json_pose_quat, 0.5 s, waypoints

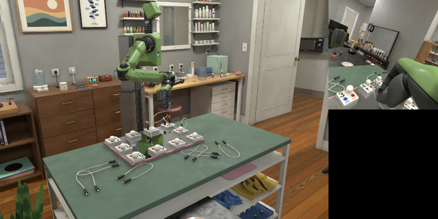R 398 -633 1019, 19 -46 -87, -14 -89 44, 0, tips 16 36 124, 16 59 125, 7 44 65, -10 42 58. Base. Camera 842 -1920 1415, -32 90 -29, 94 33 -2
{"arm": {"position": [0.398, -0.633, 1.019], "rotation": [0.234, 0.965, -0.043, 0.111], "gripper": 0.000, "thumb": [0.016, 0.036, 0.124], "index": [0.016, 0.059, 0.125], "middle": [0.007, 0.044, 0.065], "ring": [-0.010, 0.042, 0.058]}, "base": [0.000, 0.000, 0.000]}

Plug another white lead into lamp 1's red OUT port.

{"arm": {"position": [0.438, -0.599, 0.961], "rotation": [0.119, 0.945, -0.129, 0.275], "thumb": [0.016, 0.041, 0.123], "index": [0.016, 0.053, 0.123], "middle": [0.007, 0.044, 0.066]}}
